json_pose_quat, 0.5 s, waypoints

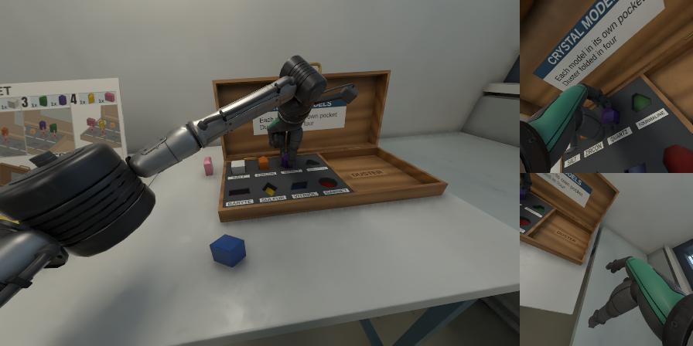R 520 -418 189, 1 0 -100, 100 1 1, 96, tips 15 -12 123, 23 106 124, 6 106 125, -10 40 66, -21 39 60. L 734 -19 51, 0 1 -100, -98 -22 0, 28, tips 16 -27 124, 24 -69 125, 7 -69 125, -10 -43 56, -22 -42 51. Base. Head 6 5. Camera 294 9 265, 85 10 -51, 9 -99 -5
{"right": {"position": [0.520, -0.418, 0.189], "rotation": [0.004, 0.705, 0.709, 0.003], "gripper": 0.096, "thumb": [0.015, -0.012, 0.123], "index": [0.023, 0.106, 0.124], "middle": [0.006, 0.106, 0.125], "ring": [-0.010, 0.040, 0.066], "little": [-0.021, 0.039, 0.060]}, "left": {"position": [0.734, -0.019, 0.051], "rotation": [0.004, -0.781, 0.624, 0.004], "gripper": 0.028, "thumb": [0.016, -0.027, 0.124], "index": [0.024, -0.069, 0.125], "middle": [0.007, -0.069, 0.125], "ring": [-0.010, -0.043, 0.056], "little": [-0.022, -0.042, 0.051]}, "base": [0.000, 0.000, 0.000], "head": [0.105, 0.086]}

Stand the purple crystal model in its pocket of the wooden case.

{"right": {"position": [0.520, -0.418, 0.188], "middle": [0.005, 0.106, 0.125], "ring": [-0.010, 0.039, 0.067]}, "left": {"position": [0.734, -0.019, 0.048], "rotation": [0.004, -0.779, 0.627, 0.004], "gripper": 0.014, "thumb": [0.017, -0.044, 0.119], "index": [0.023, -0.061, 0.123], "middle": [0.006, -0.060, 0.122]}, "head": [0.106, 0.089]}
